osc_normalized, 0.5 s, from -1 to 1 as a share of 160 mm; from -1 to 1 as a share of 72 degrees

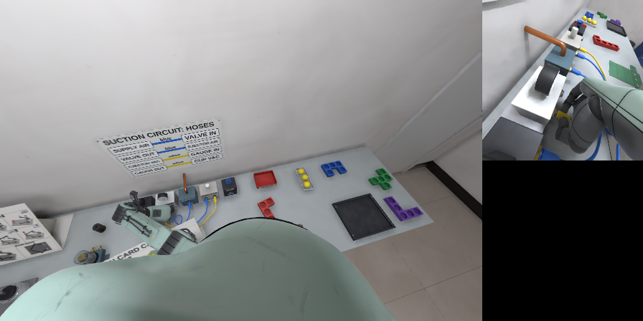R 245 535 49, 7 34 -94, 50 -83 -26, 0, tips 20 42 127, 25 68 131, 8 54 76, -14 52 67. Base. Head 20 55. Camera 95 23 993, 54 20 -81, 35 -94 0

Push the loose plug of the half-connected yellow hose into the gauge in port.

[-0.063, -0.044, 0.002, 0.000, 0.000, 0.000, 1.00, 0.000, 0.000, 0.000, 0.000, 0.000, 0.000, 0.000, 0.000, 0.000, 0.000, 0.000, 0.000, 0.002, 0.000, -0.001, 0.000, 0.000]
